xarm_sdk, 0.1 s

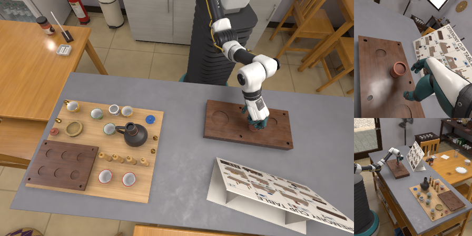R 697 -154 146, 0 0 -100, 91 41 0, 65, tips 15 7 124, 24 86 125, 6 86 125, -10 40 66, -21 40 59. Base. Camera 896 -554 791, -39 12 -91, 24 97 3
arm.set_servo_cartesian([696.6, -154.0, 145.9, 179.8, 0.2, 114.0])
arm.set_gripper_position(571)
arm.move_thumb(14.9, 6.8, 124.3)
arm.move_index(23.8, 86.2, 125.3)
arm.move_middle(5.9, 86.4, 125.3)
arm.move_ring(-9.7, 40.2, 65.6)
arm.move_little(-21.0, 39.5, 59.0)
base.move(0.0, 0.0, 0.0)

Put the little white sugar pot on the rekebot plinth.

arm.set_servo_cartesian([675.3, -209.2, 146.2, 179.9, 0.1, 107.3])
arm.set_gripper_position(574)
arm.move_thumb(15.0, 6.8, 124.3)
arm.move_index(23.8, 86.8, 125.2)
arm.move_middle(5.8, 87.2, 125.3)
arm.move_ring(-9.8, 40.2, 65.4)
arm.move_little(-21.5, 39.5, 58.4)
base.move(0.0, 0.1, 0.0)
